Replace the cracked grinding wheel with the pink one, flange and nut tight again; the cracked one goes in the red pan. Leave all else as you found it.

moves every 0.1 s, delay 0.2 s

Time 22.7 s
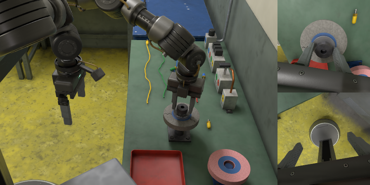C538 R461650419500600500484500401110e458553364 L544680454500600500589500454046e487594481

L500499500500557500500e500499500
L500499500500557500500e501502499
L500500500500557500500e500502499
L499501500500558500500e501500501
L500500500500558500500e501498501
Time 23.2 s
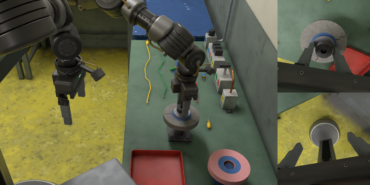C538 R462650419500600500484500401110e457553364 L544680454500600500508500400046e487594482

L500499500500557500500e500499500
L500500500500557500500e501502499
L500500500500557500500e500500500
L500500500500558500500e500500500
L500499500500558500500e499499500
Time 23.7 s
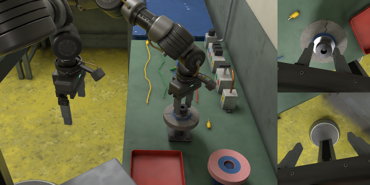C538 R462650419500600500484500401110e457553364 L544680454500600500419500441046e487594482

L500500500500558500500e500500500
L500500500500558500500
L500500500500550500487e501492503
L499500501500512501500
L499500500500471500500
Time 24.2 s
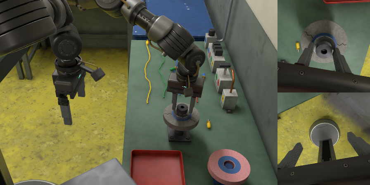C538 R462650419500600500484500401110e457553364 L545680454500600500408500538046e487593482

L500499499500447500500
L500499499500442500500e496518489
L500499499500442500496
L500499500500441500500e498510492
L500500500500442500500e499503498
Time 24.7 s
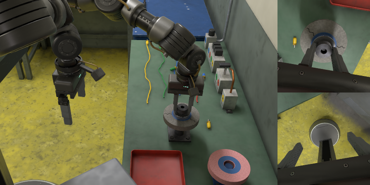C538 R462650419500600500484500401110e457553364 L544680454500600500400500501037e487596480

L500500500500442500500e501501499
L500500500500443500500e499501500
L500500500500443500500e500501500
L500500500500443500500e501500501
L500500500500442500500e501500501
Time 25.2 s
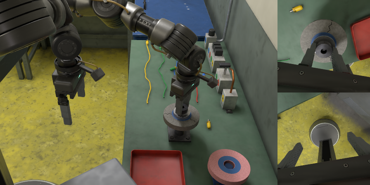C538 R461650419500600500484500401110e458553364 L544680454500600500448500415037e486599478

L501500500500443500500e501498502
L501499500500442500500e500499500
L500499500500442500500e499501499
L500499500501442500500e498499499
L500499500500443500500e500501499
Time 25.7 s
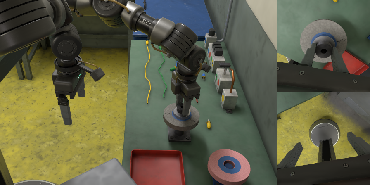C538 R461650419500600500484500401110e457553364 L544680454500600500545500411037e486599478

L500499500500443500500e499501499
L500499500500442500500e501500499
L500499500500442500500e502497502
L500499500500443500500e501498501
L500499500500443500500e500500499
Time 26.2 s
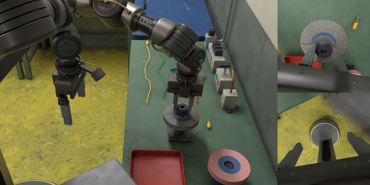C538 R462650419500600500484500401110e458553364 L544680454500600500600500492037e486600478

L500499500500442500500e500500499
L500499500500442500500e500500499
L500499500500443500500e500499500
L500499500500443500500e500500499
L500499500500442500500e499502497
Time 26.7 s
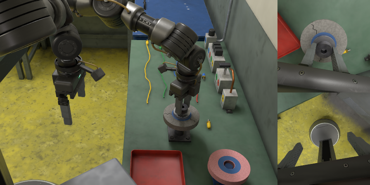C538 R462650419500600500484500401110e458553364 L544680454500600500559500581037e486599478

L500499500500446500500
L500500500500465500500
L500500500500486500500
hold
hold
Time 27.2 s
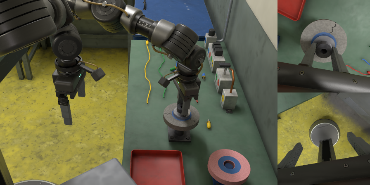C538 R462650419500600500484500401110e458553364 L544680454500600500474500597037e485602475

L500500500500523500510
L500500500500545500500
L500500500500557500500
L500499500500557500500
L499499500500558500500
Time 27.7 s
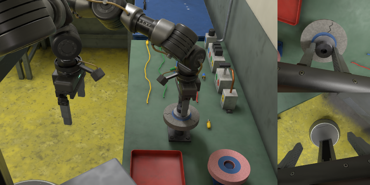C538 R461650419500600500484500401110e458553364 L544680454500600500502500600047e486599477

L499499500500558500500e501490506
L500500501500557500500e501498502
L500500500500557500500e500501500
L500500500500557500500e500501500
L500500500500557500500e500498501
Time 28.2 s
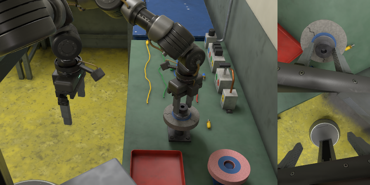C538 R461650419500600500484500401110e457553364 L544680454500600500586500551047e487594482

L500500500500558500500e500500500
L500500500500557500500e499501499
L499500500500557500500e499501500
L500500500500557500500e500500500
L500500500500558500500e500500500
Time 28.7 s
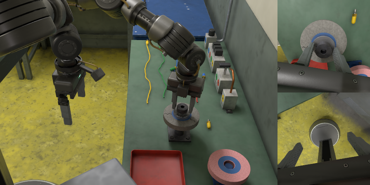C538 R461650419500600500484500401110e457553364 L544680454500600500589500454047e487594482

L500500500500558500500e500499500
L500499499500558500500e500499499
L500500500500557500500e500499500
L500499500500557500500e501500500
L500500501500558500500e500500501
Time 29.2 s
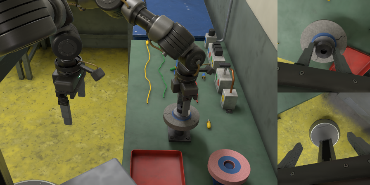C538 R462650419500600500484500401110e458553364 L544680454500600500507500400047e487593482

L500500500500557500500e500500500
L499500500500557500500e500499501
L499499500500557500500e500499501
L500500500500558500500e501501500
L500500500500558500500e501501500
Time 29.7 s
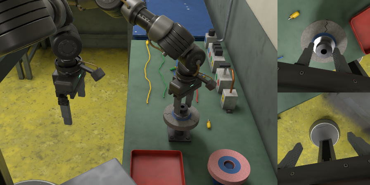C538 R462650419500600500484500401110e457553364 L544680454500600500419500441047e487593482

L500500500500558500500e500501500
L500500500500558500500
L500500500500550500486
L499499500500513500500e500501500
L500499500500470500500
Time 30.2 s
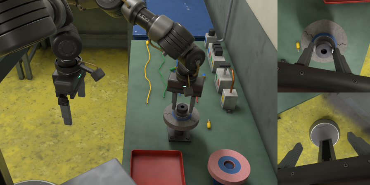C538 R462650419500600500484500401110e457553364 L544680454500600500407500538047e487593482

L500500500500447501500
L500500500500443500500
L500500500500441500500e497513490
L500501500500441500500e496508494
L500501500500441500500e498503498
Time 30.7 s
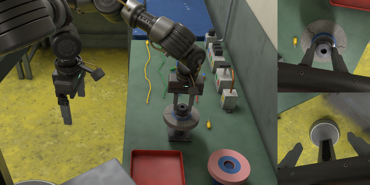C538 R461650419500600500484500401110e457553364 L544679454500600500400500501037e487597480

L500501500500442500500e501502498
L500501500500443500500e500501500
L500501500500442500500e500500501
L500501500500442500500e501499502
L500501500500443500500e500500501
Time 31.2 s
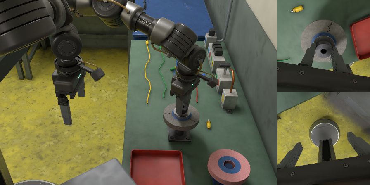C538 R461650419500600500484500401110e457553364 L544679454500600500448500415037e486599478

L500501500500443500500e500502499
L500501500500443500500e500501500
L500501500500442500500e500501500
L500501500500442500500e500501500
L500501500500443500500e500501500
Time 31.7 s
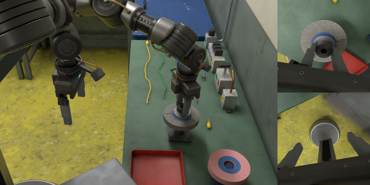C538 R461650419500600500484500401110e458553364 L544679454500600500545500411037e486599478

L500501500500442500500e501500501
L500501500500443500500e501499502
L500501500500443500500e500501500
L500501500500442500500e501501499
L500501500500442500500e499501500
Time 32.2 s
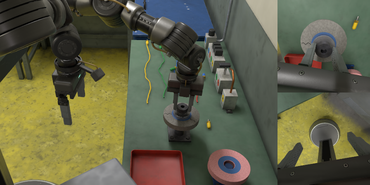C538 R461650419500600500484500401110e458553364 L544679454500600500600500491037e486599478

L500501500500443500500e499501500
L500501500500443500500e501501499
L500501500500442500500e501499501
L500501500500442501500e500499500
L500501500500443501500
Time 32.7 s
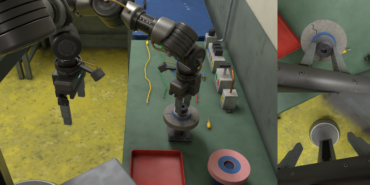C538 R461650419500600500484500401110e458553364 L544679454500600500560500580037e486599478

L500501500500446500500e495511490
L500501500500465500500
L500501500500486500500
hold
L500501500500500500500
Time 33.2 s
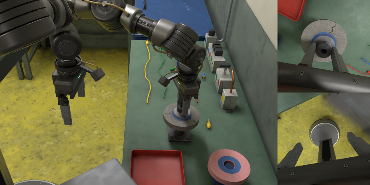C538 R461650419500600500484500401110e457553364 L544679454500600500474500597037e485601475

hold
L500501500500512500510
L500501500500534500509e506486514
L500501500500551500500
L500499501500557500500
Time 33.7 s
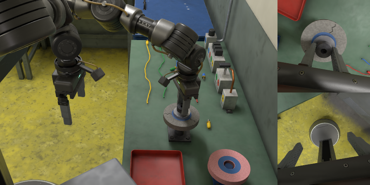C538 R461650419500600500484500401110e457553364 L544679454500600500483500599038e485601475

L500499500500557500500
L500499500499557500500e502490507
L500500500500557500500e501497502
L500500500500557500500e501500500
L500500500500557500500e500501499
